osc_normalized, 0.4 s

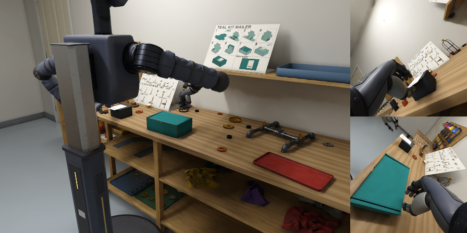R 555 -83 923, 0 0 -100, 22 97 0, 24, tips 15 27 125, 21 66 125, 4 66 125, -13 68 122, -27 69 109. L 376 421 879, 82 13 -55, -56 2 -83, 25, tips 15 -27 124, 21 -67 126, 4 -67 125, -13 -68 122, -27 -69 109. Base. Camera -676 -865 1381, 77 54 -33, 57 -82 -1

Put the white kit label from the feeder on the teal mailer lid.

[0.000, 0.000, 0.000, 0.000, 0.000, 0.000, 0.50, 0.000, 0.000, 0.000, 0.000, 0.000, 0.000, 0.000, 0.000, 0.000, 0.000, 0.000, 0.000, 0.000, 0.000, 0.000, 0.142, 0.229, -0.114, 0.028, -0.001, -0.036, 0.48, 0.000, 0.000, 0.000, 0.000, 0.000, 0.000, 0.000, 0.000, 0.000, 0.000, 0.000, 0.000, 0.000, 0.000, 0.000, 0.000, 0.000, 0.000]
